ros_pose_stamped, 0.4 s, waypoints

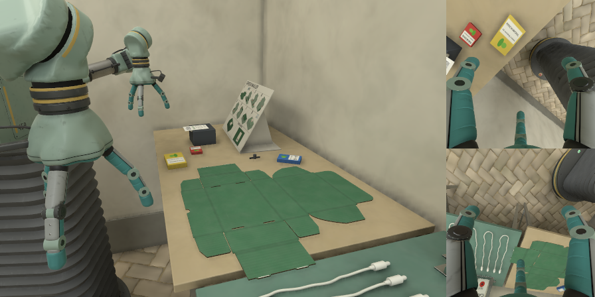R 469 -480 227, 0 0 -100, 0 100 0, 142, tips 0 -82 147, 71 41 147, -71 41 147. L 384 239 231, 0 0 -100, 0 -100 0, 142, tips 0 82 147, 71 -41 147, -71 -41 147. Base. Camera 655 -819 441, 1 94 -34, 100 -2 -3
right_pose: {position: {x: 0.4694, y: -0.4800, z: 0.2267}, orientation: {x: 0.000, y: -1.000, z: 0.000, w: 0.001}}
right_gripper: {position: 0.1421}
right_thumb: {thumb_x: 0.0000, thumb_y: -0.0818, thumb_z: 0.1467}
right_index: {index_x: 0.0707, index_y: 0.0408, index_z: 0.1467}
right_middle: {middle_x: -0.0707, middle_y: 0.0408, middle_z: 0.1468}
left_pose: {position: {x: 0.3837, y: 0.2389, z: 0.2311}, orientation: {x: 1.000, y: 0.001, z: -0.001, w: 0.000}}
left_gripper: {position: 0.1421}
left_thumb: {thumb_x: 0.0000, thumb_y: 0.0820, thumb_z: 0.1466}
left_index: {index_x: 0.0711, index_y: -0.0411, index_z: 0.1465}
left_middle: {middle_x: -0.0711, middle_y: -0.0411, middle_z: 0.1465}
base: {forward: 0.0000, left: 0.0000, turn_left: 0.000}

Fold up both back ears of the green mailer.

right_pose: {position: {x: 0.4703, y: -0.4817, z: 0.2254}, orientation: {x: 0.000, y: -1.000, z: -0.001, w: 0.001}}
left_pose: {position: {x: 0.3847, y: 0.2372, z: 0.2312}, orientation: {x: 1.000, y: 0.001, z: -0.001, w: 0.000}}
base: {forward: 0.0796, left: -0.0905, turn_left: 0.119}
